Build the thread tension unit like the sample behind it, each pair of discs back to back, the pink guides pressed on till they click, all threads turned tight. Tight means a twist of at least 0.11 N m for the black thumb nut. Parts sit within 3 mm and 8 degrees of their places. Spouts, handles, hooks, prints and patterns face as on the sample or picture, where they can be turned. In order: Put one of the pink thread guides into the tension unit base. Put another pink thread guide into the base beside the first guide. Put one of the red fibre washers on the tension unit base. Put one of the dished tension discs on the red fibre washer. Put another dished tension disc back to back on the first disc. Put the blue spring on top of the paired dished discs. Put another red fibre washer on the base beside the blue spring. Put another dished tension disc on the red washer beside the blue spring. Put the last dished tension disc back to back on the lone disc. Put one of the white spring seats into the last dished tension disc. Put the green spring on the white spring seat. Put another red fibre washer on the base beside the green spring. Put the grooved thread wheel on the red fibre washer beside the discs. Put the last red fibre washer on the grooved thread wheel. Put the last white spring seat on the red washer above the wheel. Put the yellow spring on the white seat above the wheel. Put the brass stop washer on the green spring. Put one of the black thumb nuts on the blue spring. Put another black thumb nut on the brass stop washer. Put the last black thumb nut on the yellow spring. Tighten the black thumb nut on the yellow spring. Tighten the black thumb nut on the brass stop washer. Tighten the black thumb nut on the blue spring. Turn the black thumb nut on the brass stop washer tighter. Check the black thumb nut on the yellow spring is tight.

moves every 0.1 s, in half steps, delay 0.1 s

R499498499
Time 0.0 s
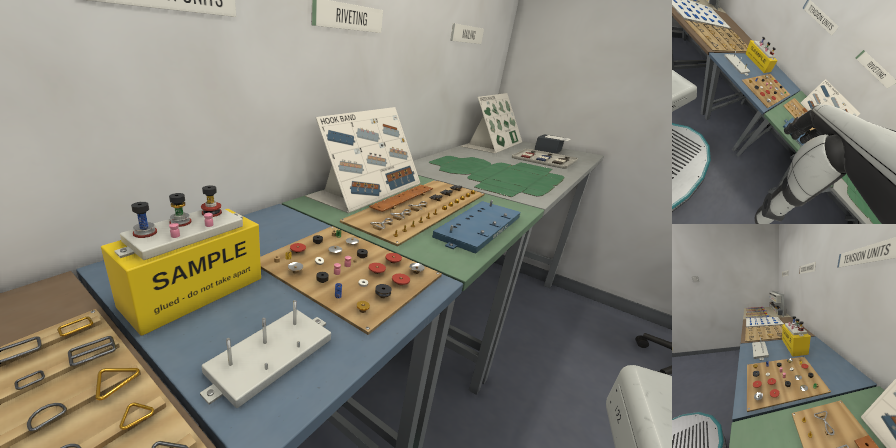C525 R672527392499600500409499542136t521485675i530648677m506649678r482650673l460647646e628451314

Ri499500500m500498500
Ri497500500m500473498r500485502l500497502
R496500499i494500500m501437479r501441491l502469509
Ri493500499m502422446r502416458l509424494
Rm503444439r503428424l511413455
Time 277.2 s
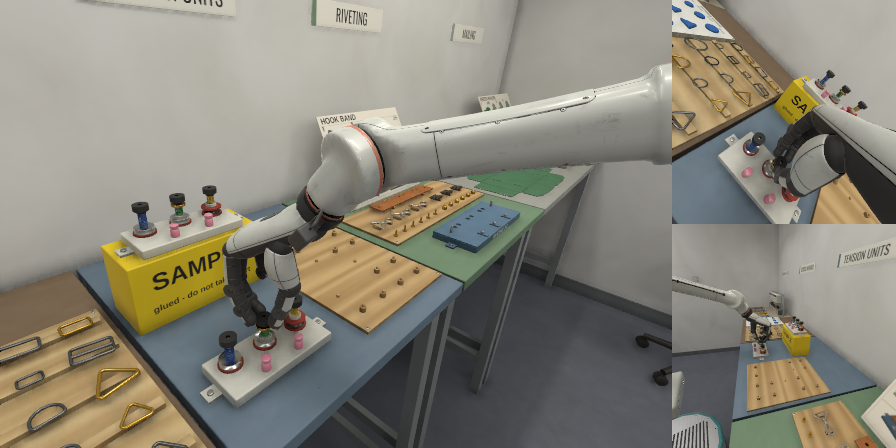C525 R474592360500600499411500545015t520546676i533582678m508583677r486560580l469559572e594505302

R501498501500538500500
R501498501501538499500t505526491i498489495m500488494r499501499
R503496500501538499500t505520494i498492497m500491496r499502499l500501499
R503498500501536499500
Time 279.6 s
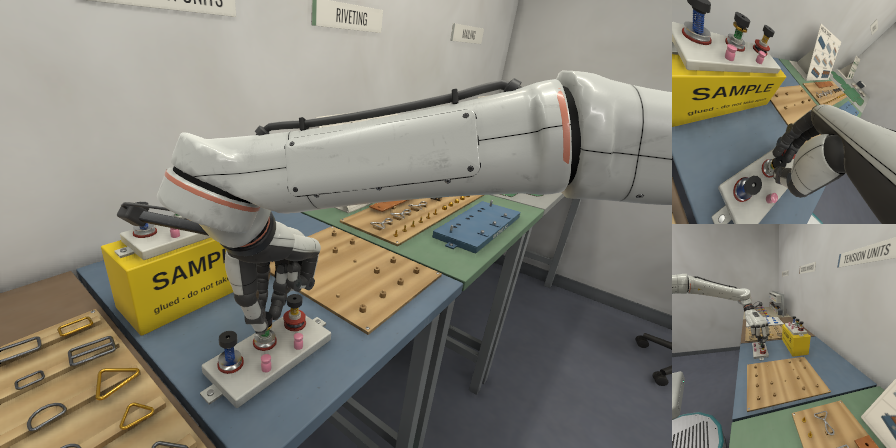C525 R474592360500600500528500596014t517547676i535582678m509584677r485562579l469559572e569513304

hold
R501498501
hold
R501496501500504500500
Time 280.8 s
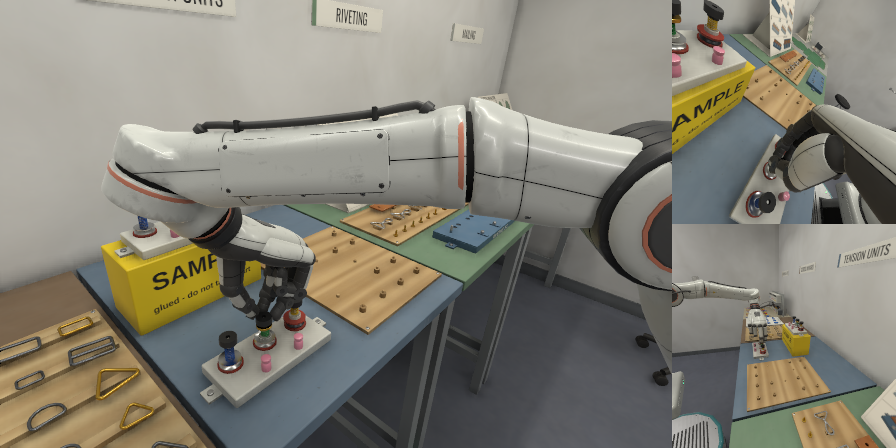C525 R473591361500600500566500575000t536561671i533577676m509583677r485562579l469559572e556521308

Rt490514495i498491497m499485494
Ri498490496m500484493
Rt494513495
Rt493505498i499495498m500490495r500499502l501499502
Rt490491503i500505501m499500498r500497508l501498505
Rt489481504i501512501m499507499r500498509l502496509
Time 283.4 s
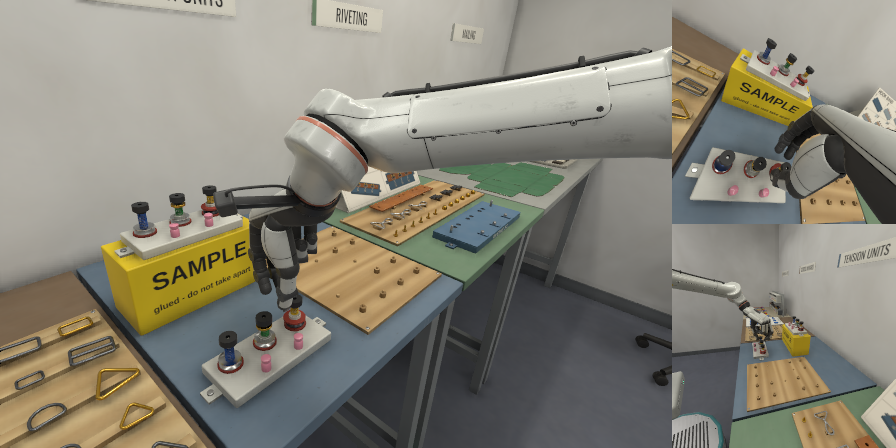C525 R479585366502600499442502581028t521542676i534591678m509591678r486557594l469555584e596505300

R512496511500450503500
R512498511499454504500
R512500511497454503500
R512500511499454501500
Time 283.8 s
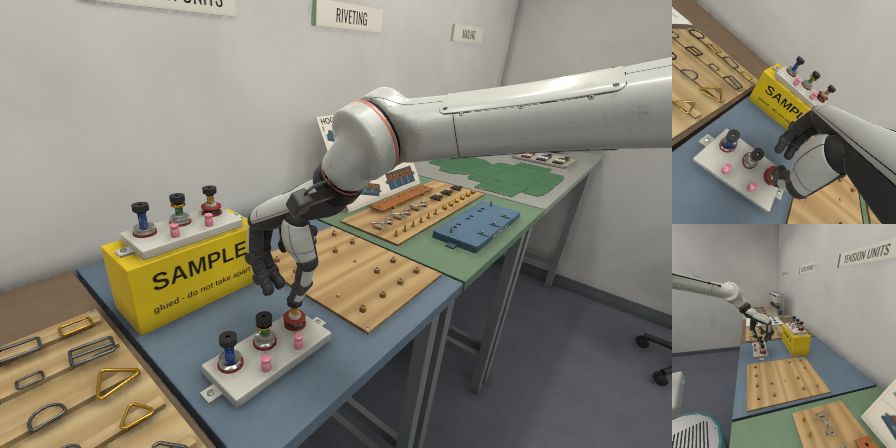C525 R481585368501600500416501554028t521542676i534591678m509591678r486557594l469555584e598504301

R511500512499452501500
R512502511499450501500
R512504511499450501500
R509506511499456501500
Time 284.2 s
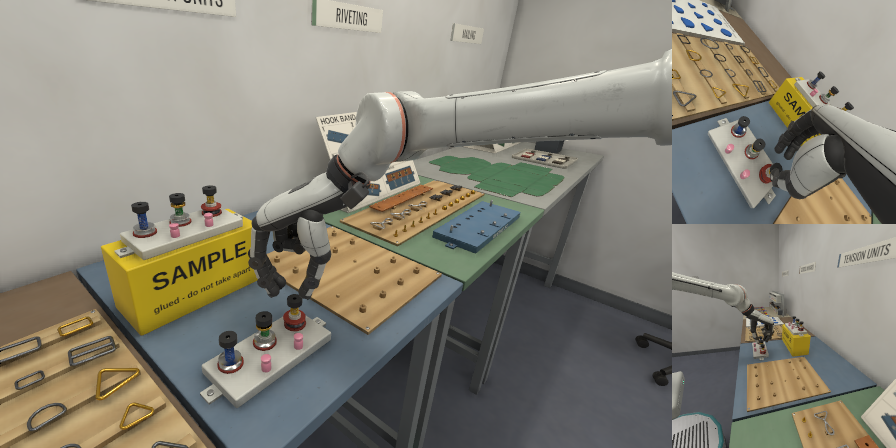C525 R484585371501600500402501519028t521542676i534591678m509591678r486557594l469555584e595505305

R506510508499464501500
R503514503499476501500
R503514500497488500500
R501520499497494500500
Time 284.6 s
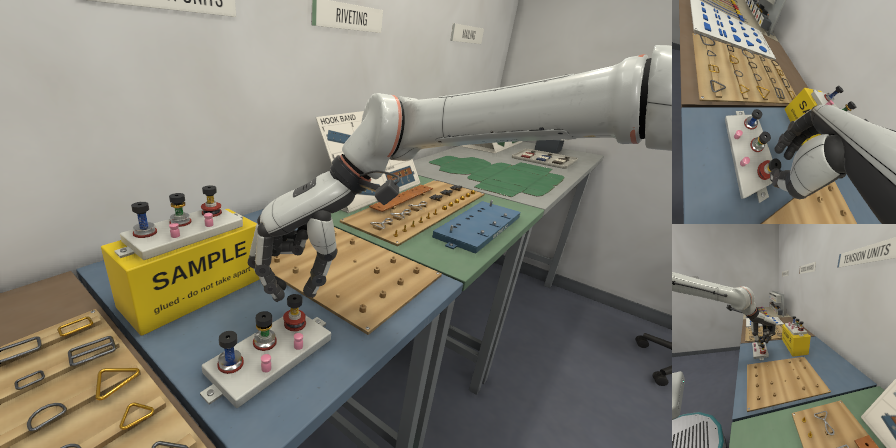C525 R484588372500600500400500496028t521542676i534591678m509591678r486557594l469555584e592506309

R503522500
R503514500
hold
R501498499
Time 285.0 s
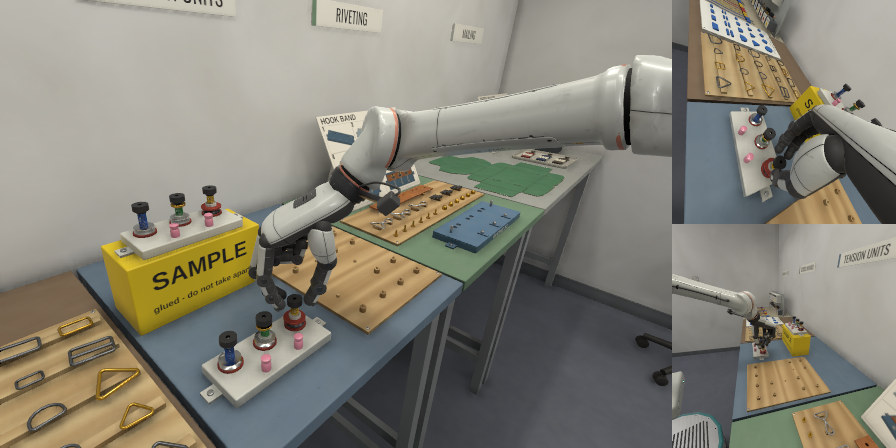C525 R484591372500600499400500494028t521542676i534591678m509591678r486557594l469555584e591506310

hold
Rt500503500i500496500m500497500
Rt500504500i500495500m500495500
Rt500504500i500495500
Rt500499500i500494500m500495500
Ri500495500m500495500
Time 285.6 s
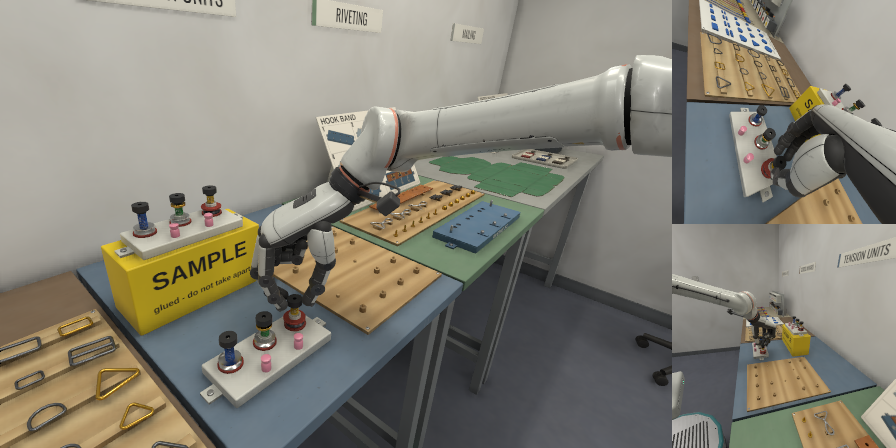C525 R484591372500600499400500494021t521544677i534586678m509587678r486557594l469555584e591506310

Ri500494500m500495500
Rt501507499i499497499m500498499
R503500500t502519495i498492497m500493496r500501496l501501497
Rt503529491i497488495m499489494r500500496l501501496
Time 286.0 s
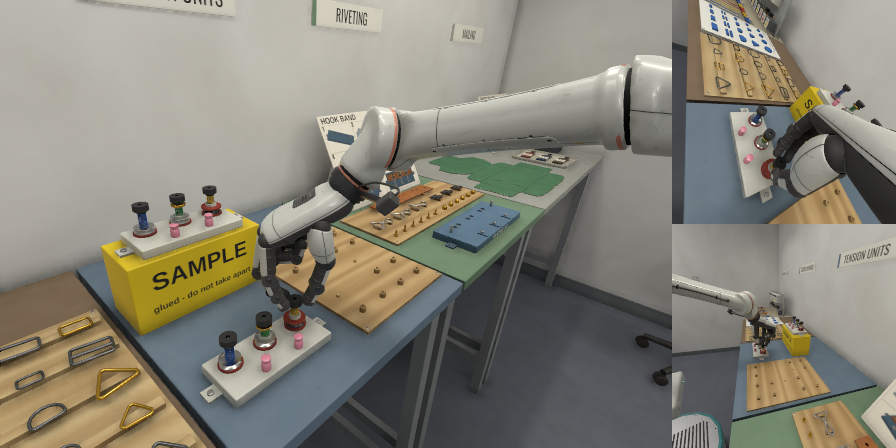C525 R484591372500600499400500494018t521544677i534583679m509584678r486557594l469555584e591506310

Rt503529490i497486494m499487494r500500496l502501496
R503498500501504499500t501520494i498490496m500491496r500500496l501501496
R501498501501514499500r500500496
R500498500500522500500t501518494r500501496l500501497
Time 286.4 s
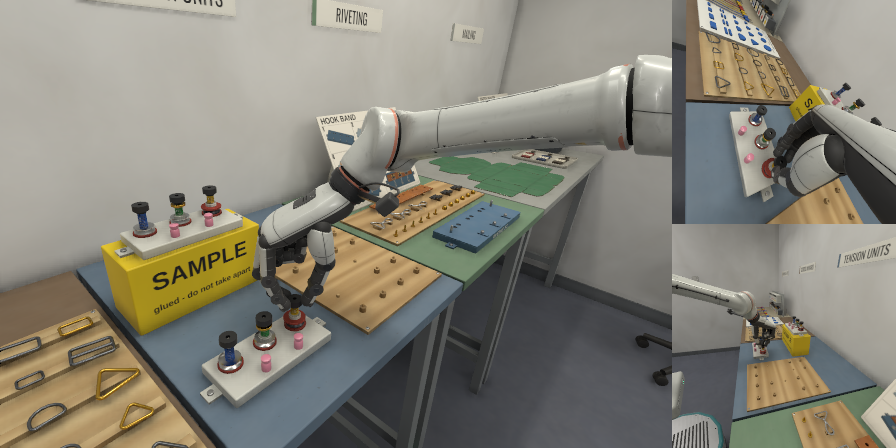C525 R484591372501600499400501499015t521546676i534582678m509584677r486557587l470557578e592506309

R500498500501526501500i498491497m499492496r500501496l500501497
R501498501501530501500m499491496r500501496l500501497
R501498501501532501500t503519494r500501496l500501497
R501498501500532500500t504520494i498491497r500501497l500501497
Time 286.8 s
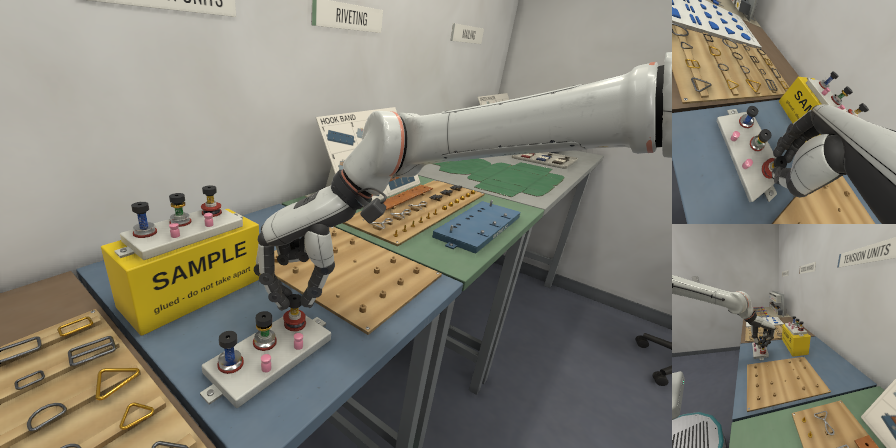C525 R484592372500600499402500520016t519546676i534582678m508584677r486558583l470558575e595505305

R501498501501532499500t505523492i498489496m500489495r499501497
R501498501501534499500r499502498l500501498
R501498501503534500500t506525492i497488496m499488495
R501498501501534501500r500502499
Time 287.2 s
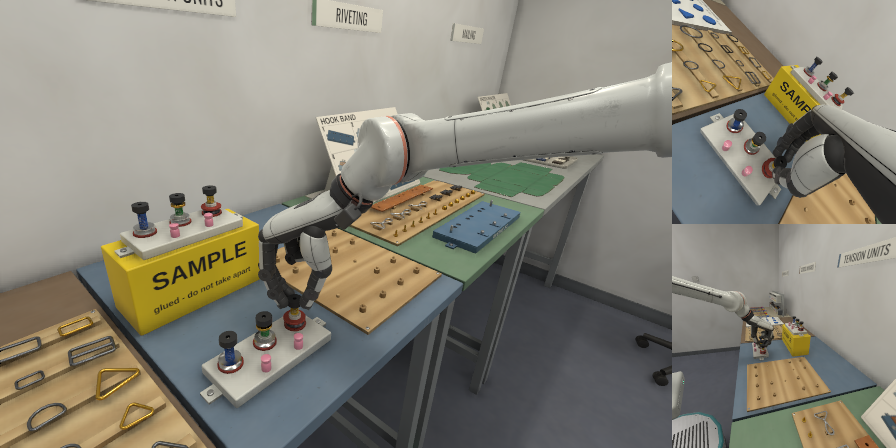C525 R484592372500600499409501542015t519547676i534582678m509584677r486560580l469559572e597505303

R503498500500534500500t506527491i497488495m499487494
R501498501501536499500t507527491
R501498501501536499500m500486494
R501498501500534500500
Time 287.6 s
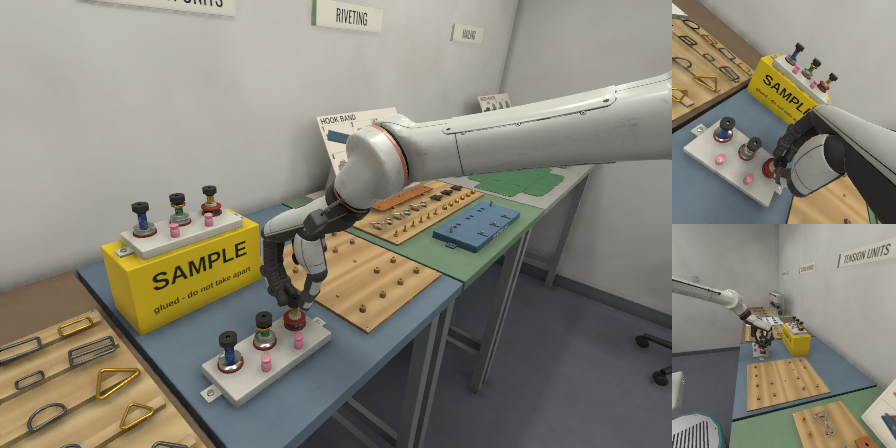C525 R484592372500600499425501566015t517547676i534581677m509585677r486561579l469560572e598504300

R501498501500534500500
R501498501501534499500t511527491
R501498501501532499500
R501498501501530499500t514527491
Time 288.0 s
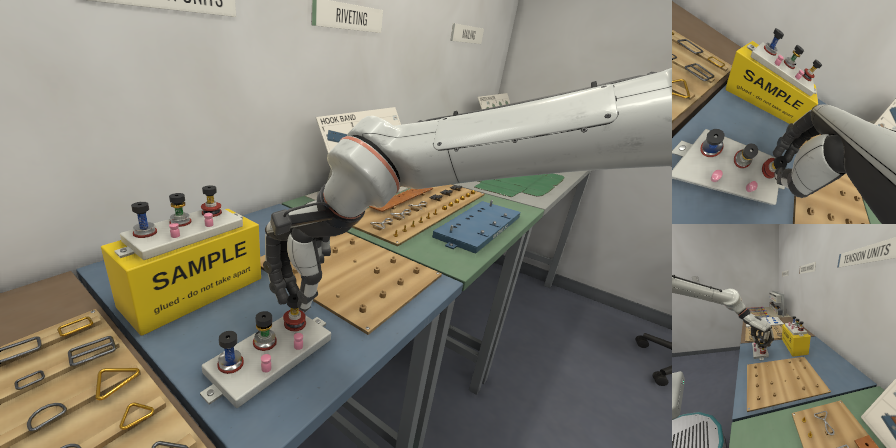C525 R484592372500600499441501581014t514547675i534581677m509584677r486561579l469560572e597504300

R501498501500530500500
R503498503500526500500t516527490
R503498503501516499500
hold
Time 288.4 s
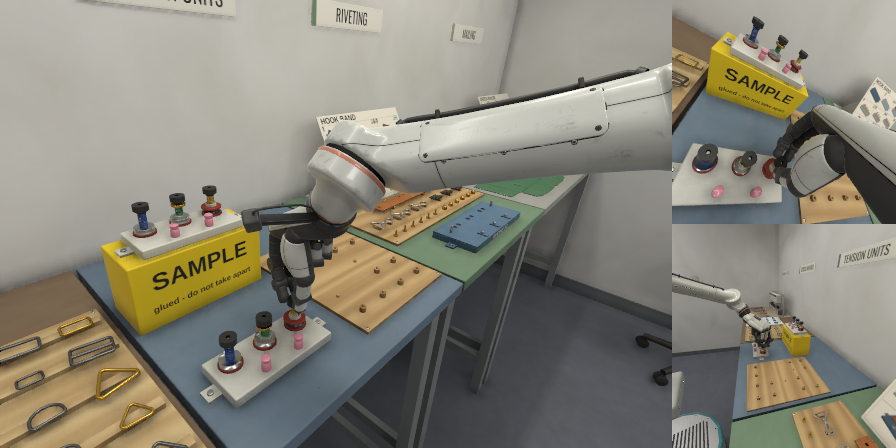C525 R484592372500600500457500591015t518547676i534580677m509585678r486561579l469560572e595505301

hold
R504498501499516499500
R504498501499530499500
R503498503499534499500
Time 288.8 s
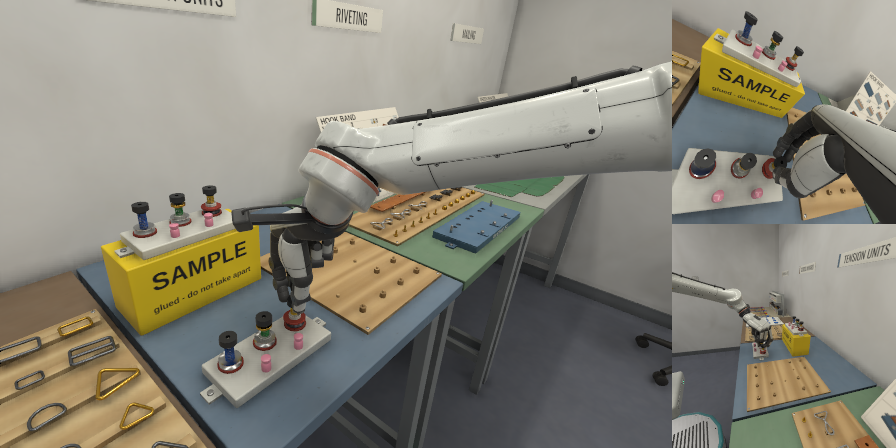C525 R484592372500600500468500595015t518547675i534581677m509585678r486561579l469560572e592505301

R501498501500536500500
R501498501500536500500t513529490
R501498501499534499500
R504498501499520499500t506528491m499486493
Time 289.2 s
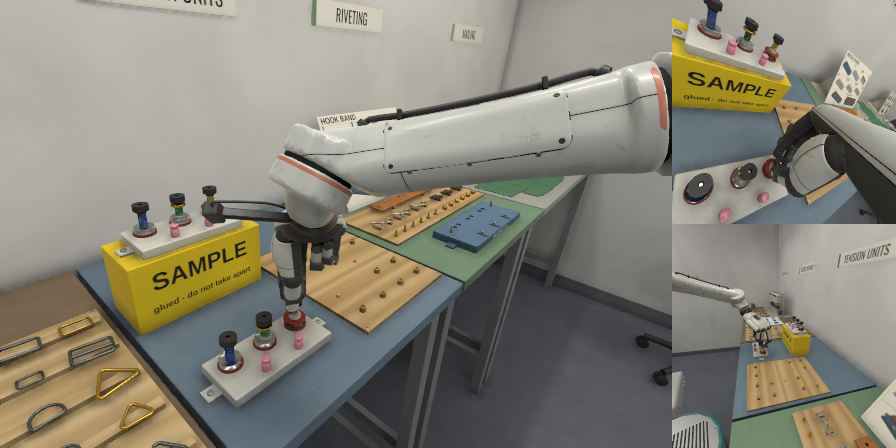C525 R484592372500600500493500600013t527548675i534580677m509585678r486561579l469560572e587506303

Rt502526491i497490497m499485493
Rt496522492m499484492
hold
Rt497517494i499493497m499488494
Rt499506498i500498499m500496498
Rt501500500i500501500m500501500
Rt500499500i500502500m501501500
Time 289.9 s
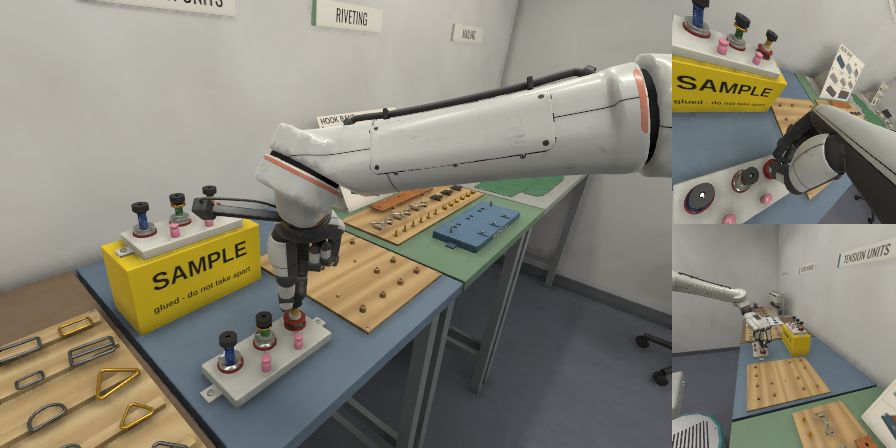C525 R484592372500600500495500600012t530550675i534580677m508585678r486561579l469560572e586507303

Rt500499500i499502500m500502500
R506500500t499498500i499502500m500502500
Rt498495500i500507500m500506500r500499502l500499502
Rt493486500i500513500m500510500
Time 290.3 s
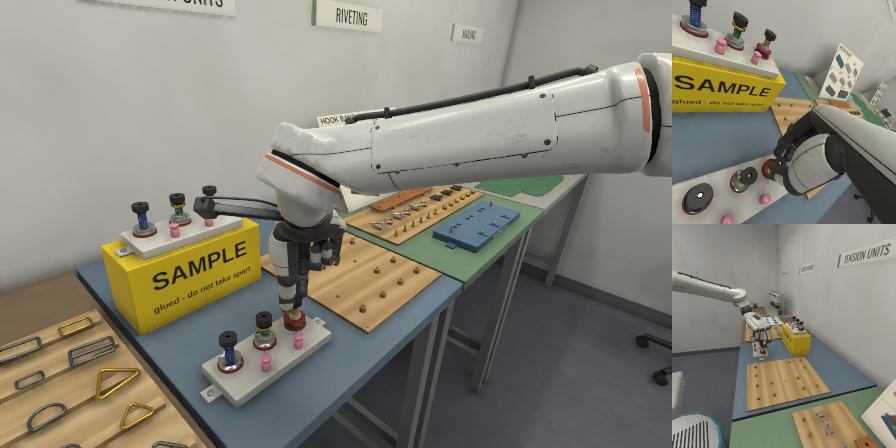C525 R484591372500600500495500600018t531547676i533584677m508588678r486561579l469560572e586507303

Rt490483500i500517500m500510500r500497509l501497507
Rt493491501i500511501r500498506l501498504
Ri500504501l501498508
Rr500500503
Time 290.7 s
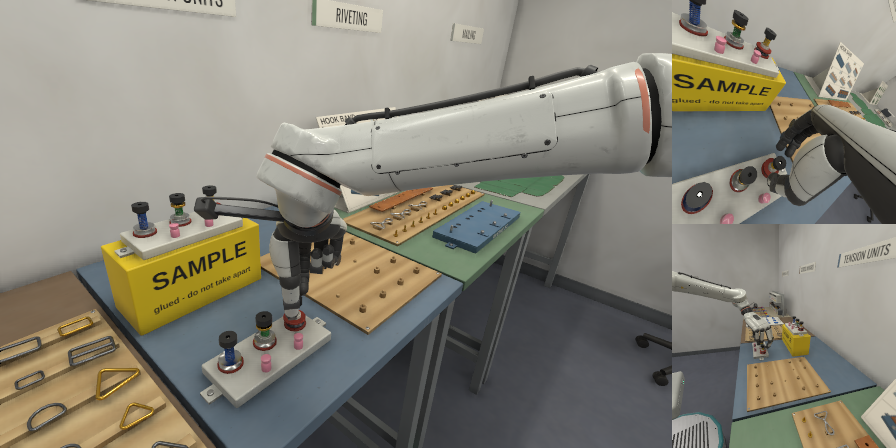C525 R484592372500600500495501600046t522532676i533600678m508599678r486558587l469557578e586507303

R501496499l501499506
R501482499r500500503l501500503
R503466500t499501500r500500503
R508456497500494500500m501500500r500500503
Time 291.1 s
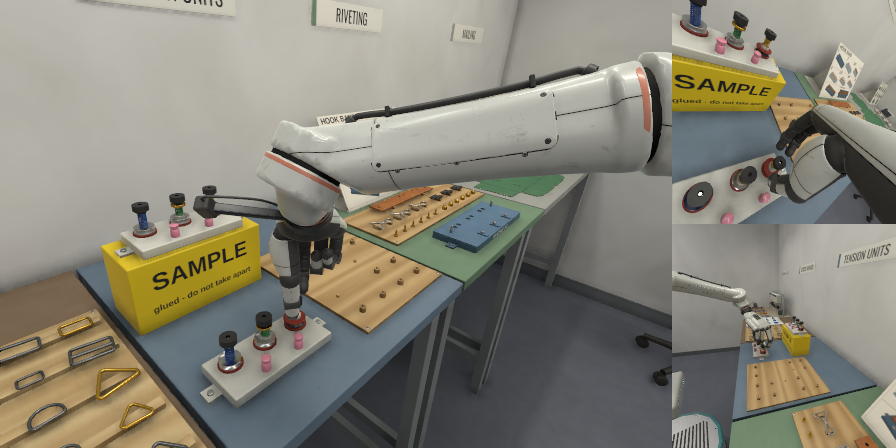C525 R484589372500600499495501600045t522533677i533599678m508599678r486558590l470556584e587506303

R515454489500484500500r500500503
R522452482500474500500r500499502
R530452476500468500500
R531454474501468501500
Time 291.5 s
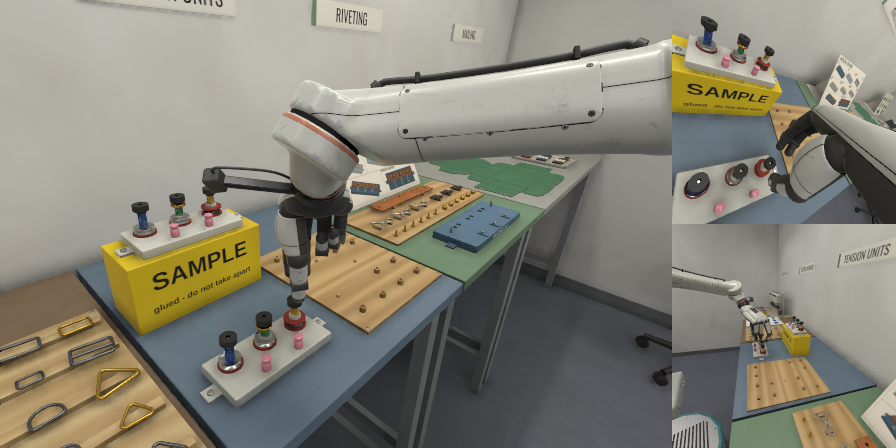C525 R488579369501600500481500598044t521534677i533599678m509599678r486557594l470556584e597504299

R530456476501470501500
R523466480500478500500
R518476486497486500500
R510488492
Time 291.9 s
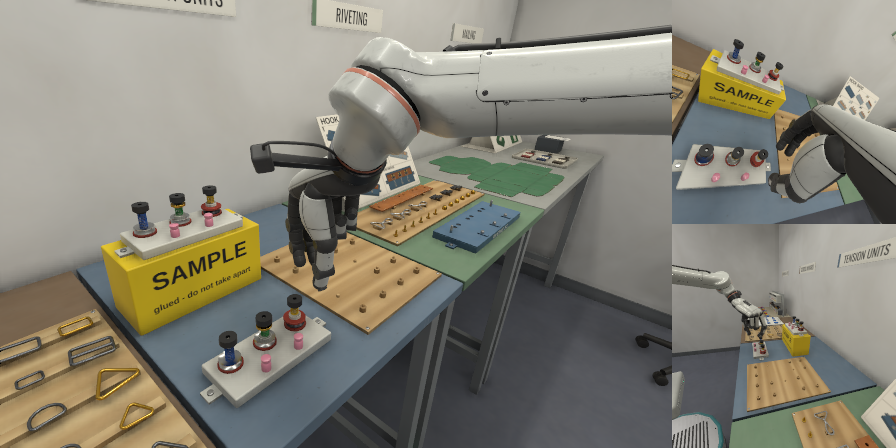C525 R493571364500600501462499592044t521534677i533599678m509599678r486557594l470556584e607504295

R504496498500500500500
hold
hold
hold
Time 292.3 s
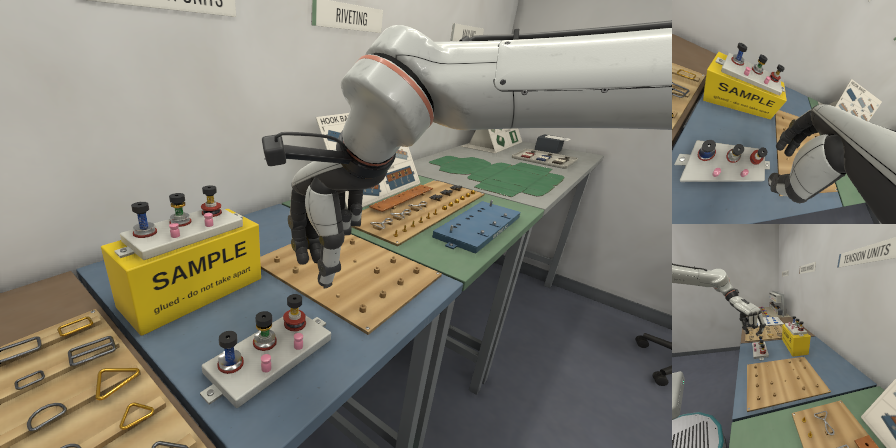C525 R494570364500600500461500592044t521534677i533599678m509599678r486557594l470556584e607504295

hold
hold
hold
hold
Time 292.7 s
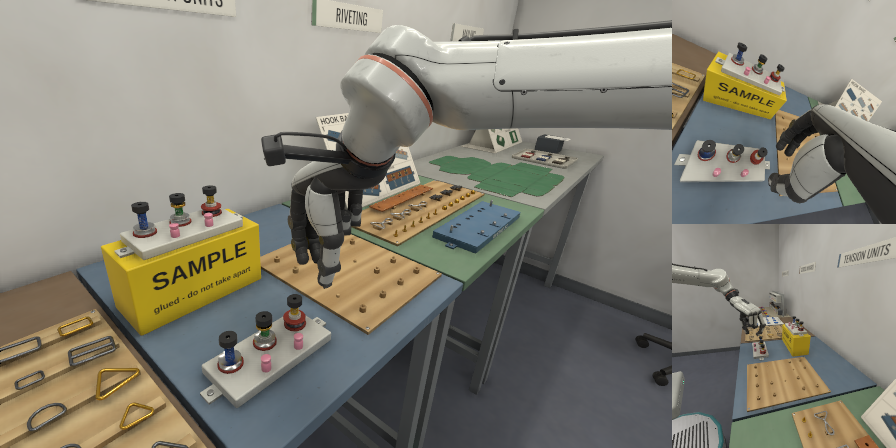C525 R494570364500600500461500592044t521534677i533599678m509599678r486557594l470556584e607504295

hold
hold
hold
hold
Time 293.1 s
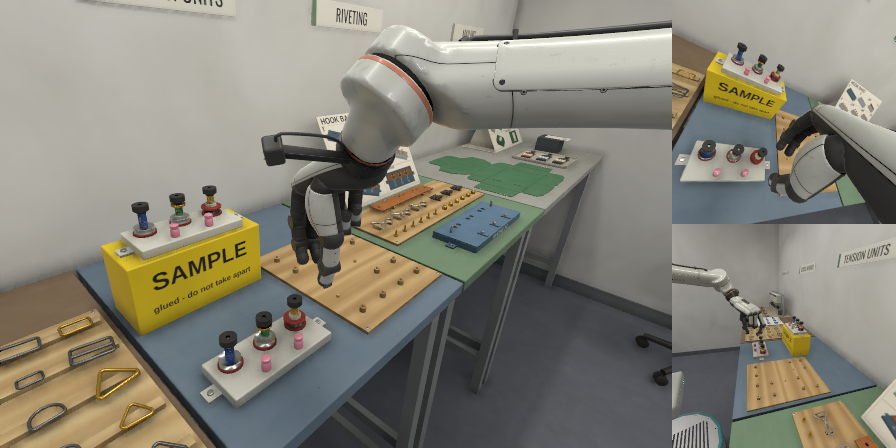C525 R494570364500600500461500592044t521534677i533599678m509599678r486557594l470556584e607504295

done
